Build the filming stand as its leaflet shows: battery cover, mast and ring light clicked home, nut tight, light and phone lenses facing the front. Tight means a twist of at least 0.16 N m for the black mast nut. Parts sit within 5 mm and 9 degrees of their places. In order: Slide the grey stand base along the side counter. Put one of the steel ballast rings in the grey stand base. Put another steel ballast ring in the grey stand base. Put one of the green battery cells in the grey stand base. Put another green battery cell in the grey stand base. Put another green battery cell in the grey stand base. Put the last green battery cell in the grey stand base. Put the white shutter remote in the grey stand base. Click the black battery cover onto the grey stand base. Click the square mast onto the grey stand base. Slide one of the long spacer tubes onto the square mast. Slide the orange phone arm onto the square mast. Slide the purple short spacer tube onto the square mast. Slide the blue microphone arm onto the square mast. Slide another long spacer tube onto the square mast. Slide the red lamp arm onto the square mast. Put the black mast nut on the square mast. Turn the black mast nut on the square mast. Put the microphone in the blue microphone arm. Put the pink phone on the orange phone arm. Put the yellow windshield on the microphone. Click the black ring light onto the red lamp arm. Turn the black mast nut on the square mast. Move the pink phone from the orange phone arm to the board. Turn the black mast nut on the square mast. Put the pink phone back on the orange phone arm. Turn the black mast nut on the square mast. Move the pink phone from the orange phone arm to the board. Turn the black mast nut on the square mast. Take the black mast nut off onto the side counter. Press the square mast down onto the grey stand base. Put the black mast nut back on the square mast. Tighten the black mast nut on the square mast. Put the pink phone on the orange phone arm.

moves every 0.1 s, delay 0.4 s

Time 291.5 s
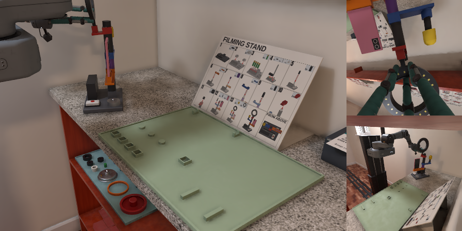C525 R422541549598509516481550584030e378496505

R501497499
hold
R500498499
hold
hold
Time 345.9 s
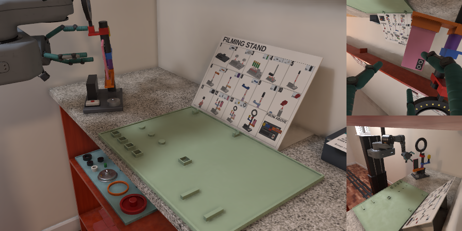C525 R426565520599493513498581558114e367517499

Re505502497
hold
hold
R504500501
R509500501
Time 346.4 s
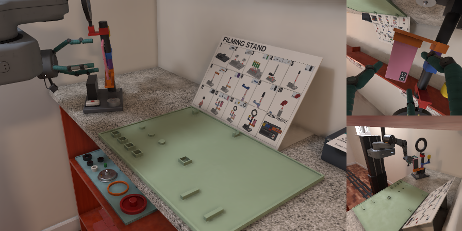C525 R426574528599493514497581558114e369525502

R518499502
R523498503
R519498502
R511499502
hold
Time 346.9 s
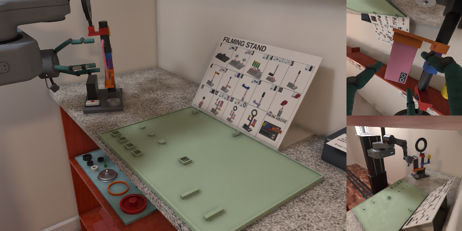C525 R429574528599494515497581558114e372524503

R501500500
R501500500500500499478
R501500500
hold
hold
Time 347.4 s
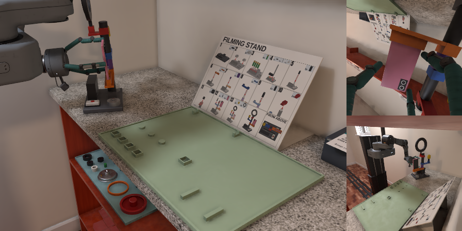C525 R436574529599494515497581558114e376523504

hold
hold
hold
R501498500499500501500
R501496500498500502500
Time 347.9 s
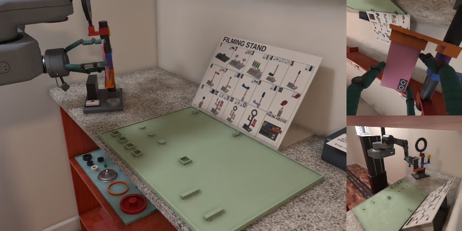C525 R436574529599493515497581558101e376523504

R501494500
R500493499
R500494499500500500500
hold
hold
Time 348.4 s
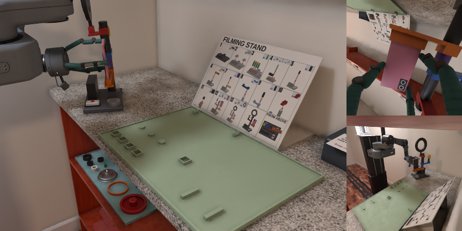C525 R437572529599495515495582557100e377521504

hold
hold
R500496499
R500492499
R500489499
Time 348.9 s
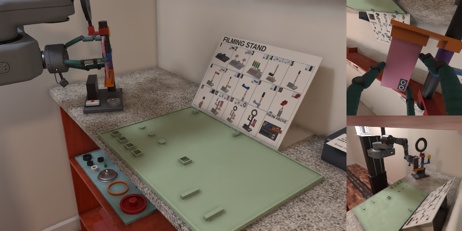C525 R437571529599495515495582557100e377519503

R499488498
R499488498
R499488499
R500492500
R500497500
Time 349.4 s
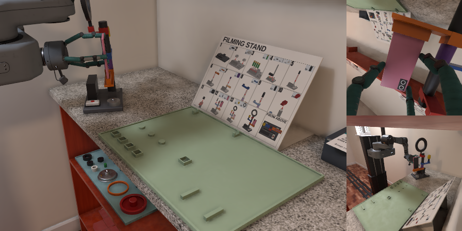C525 R437567529599496515495582557100e377515503

hold
hold
hold
hold
hold
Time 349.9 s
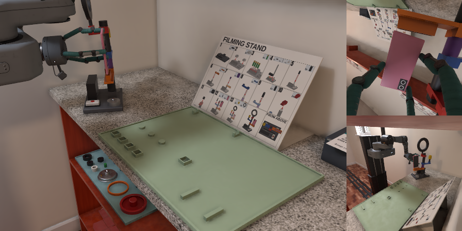C525 R436563529599495515495582557100e377512503

hold
hold
R503493490499500500500
R507487478498502500500
R513490462493509503500
R518498450488516506500
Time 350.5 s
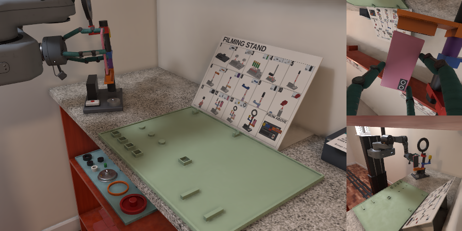C525 R436564529599495515495582557100e377512503

R520505446485520509500
R520509447484523511500
R520510449485524514500
R520511451486523516500
R520512453488523518500e543482500
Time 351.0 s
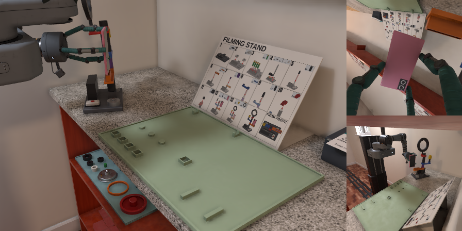C525 R443561511600503501498589546100e382502497

R520512455490523519500e549483497
R520512456492522521500
R520512457494521522500
R519513458497520523500
R519513459500520523500
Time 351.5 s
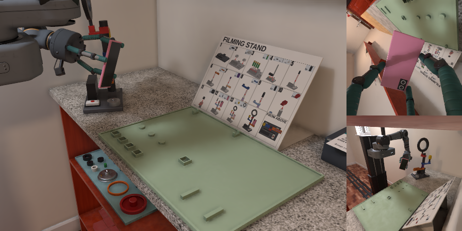C525 R453567484587525457485596525100e402493497

R520513459503520522500
R521514460506519522500
R522515459510519522500
R523515459513519520500
R525515458517518517500
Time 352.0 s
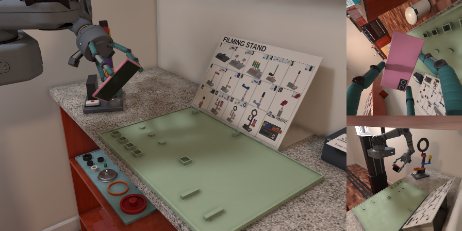C525 R464574462548550428456585530100e433482489

R527516458519518514500e551487429
R529517457521517510500
R532519457523517506500
R533519457523516501500
R535520457522515497500
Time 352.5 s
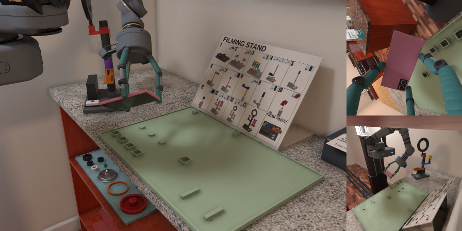C525 R477582439500577436445554564100e466474459

R537520458519514493500
R538521459517514491500
R539523460514513489500e508517442
R540525461510511488500e506522451
R536526466507509489500e507525462
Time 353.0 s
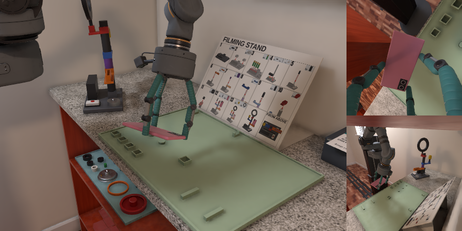C525 R496595414482596479470515594100e481473419

R531527472504506492500e508528472
R521525483502503495500
R511521493
R504513500
hold
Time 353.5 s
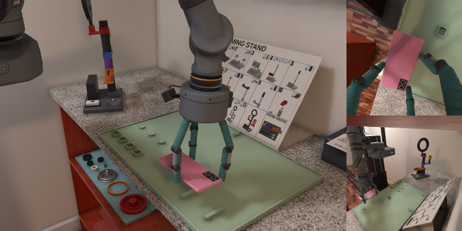C525 R515607395497600499490501599100e486486394

hold
hold
R500504500
R499508500
R499510501499500500500
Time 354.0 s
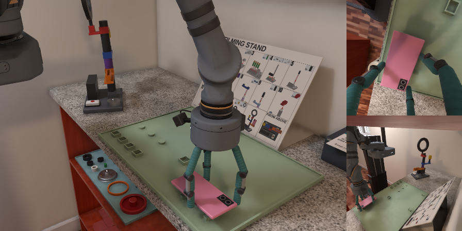C525 R519614392500600500491500600100e488491392

R499510501
R500508500
R500505499
R500502500
hold
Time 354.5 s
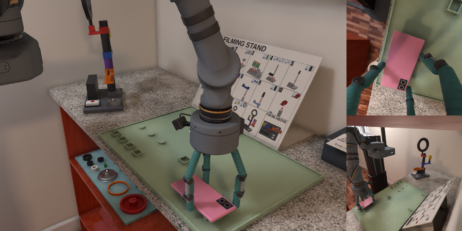C525 R519618392500600499491501600100e489494393

hold
hold
R500500500500500500512
hold
hold
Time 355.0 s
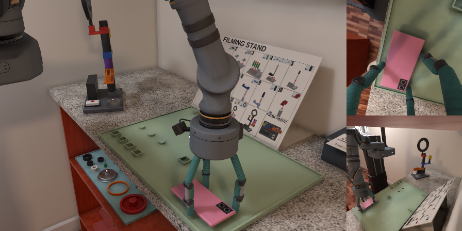C525 R519620392500600499491501600100e489496393

hold
R500498500
R499487501
R497474505500501500460
R490465517500502500460
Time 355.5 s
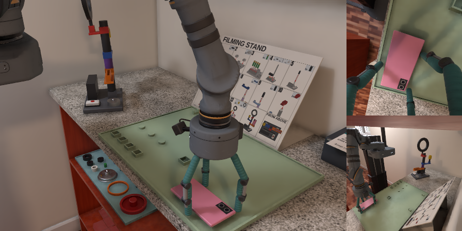C525 R519620392500600499491501600112e489496393

R483462530500504501460
R479463540500507501460
R477465545500509501460
R475467547500511502460e476469529
R474469547500513502462
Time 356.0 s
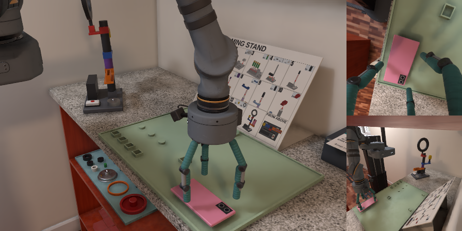C525 R516608397500600499493501600102e484482397

R473470547500514502500
R473471549500514502500
R473471550500515502500
R473472550500516502500
R473472549500516502500
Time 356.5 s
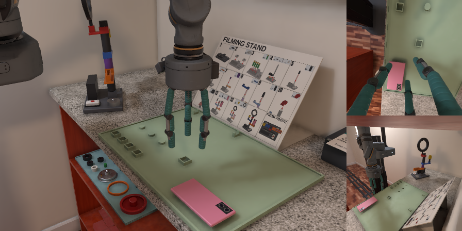C525 R503590420499600498513502599057e472465413

R473473549500516502500
R473473549500517502500
R473474550500517502500
R474474550500517502500
R473475550499517502500e486496520
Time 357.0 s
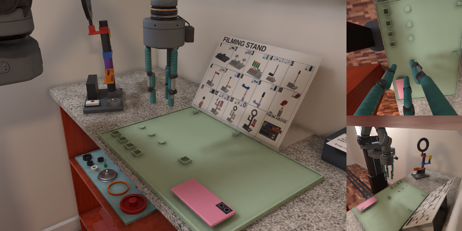C525 R489574447497600498541503591042e460454426

R473475550499517502500
R473476550499517502500
R473476551499517502500
R473477552499516501500
R473478551499515501500
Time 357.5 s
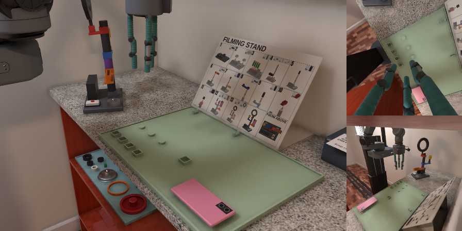C525 R474560473494600498568505573042e451450438

R473479551499515501500
R473480551499515501500
R473481552499515501500
R473483553499514501500
R473485554500512501500
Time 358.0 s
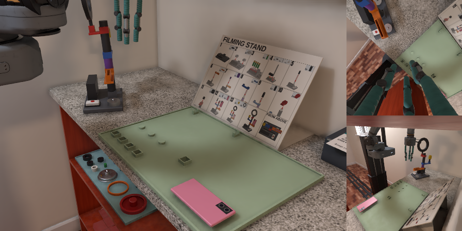C525 R459547500492600498587508549042e447450453

R473487555500511500500e489515545
R473491554499510500500e488519547
R475498551500507500500
R479504547500505500500
R485508536
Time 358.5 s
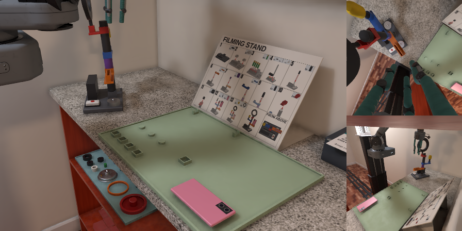C525 R444537528489599498596511525042e442455476

R491509524501500500500
R496506511
hold
hold
hold
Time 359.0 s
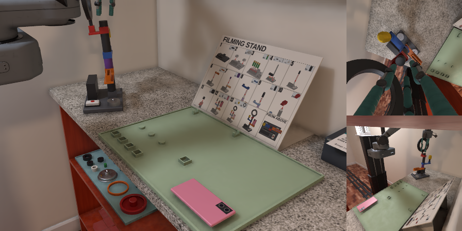C525 R433537552489599497598511515042e436464497

hold
R501503501
R501506500
R500510499
R500513499
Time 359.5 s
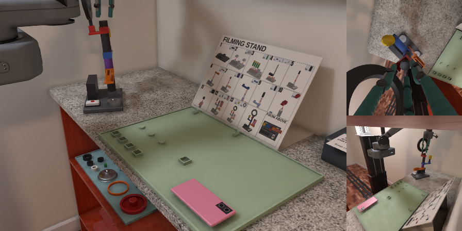C525 R432538554489599498598511516042e436464497

R501512500
R500508500
R500504500
hold
hold
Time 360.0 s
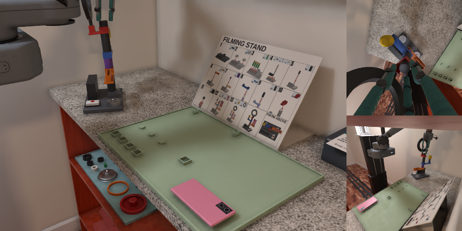C525 R432543553489599498598511516042e436466497

R500500500500500500480
hold
hold
hold
hold
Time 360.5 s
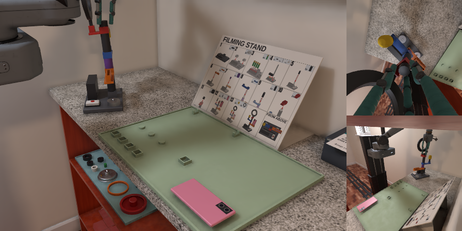C525 R432544554489599498598511516040e436467497

hold
R501499500
R503499499
R505499497
R506498496
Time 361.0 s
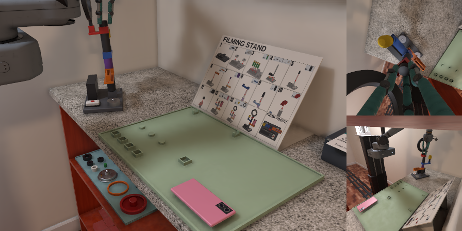C525 R432544554489599498598511516031e436467497

R506497496
R503495497
R501492498
R500490499
R500491499
